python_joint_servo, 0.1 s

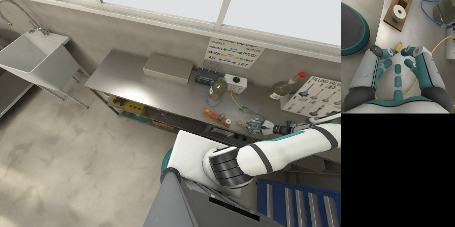R joints 52 64 86 -141 -66 134, 460 -283 60, 21 68 -71, 85 -48 -22, 32, tips 0 -24 147, 23 -8 146, 14 20 147, -14 19 147, -22 -7 146. Torso joints 806. Base. Camera -2 203 909, 38 14 -92, 33 -94 0
arm.servo_j([0.916, 1.125, 1.497, -2.459, -1.150, 2.341])
arm.gripper.move(0.032)
arm.move_thumb(0.000, -0.024, 0.147)
arm.move_index(0.023, -0.008, 0.146)
arm.move_middle(0.014, 0.020, 0.147)
arm.move_ring(-0.014, 0.019, 0.147)
arm.move_little(-0.022, -0.007, 0.146)
torso.move(0.806)
base.move(0.000, 0.000, 0.000)

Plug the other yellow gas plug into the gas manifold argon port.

arm.servo_j([0.905, 1.133, 1.503, -2.446, -1.135, 2.335])
arm.move_middle(0.014, 0.019, 0.147)
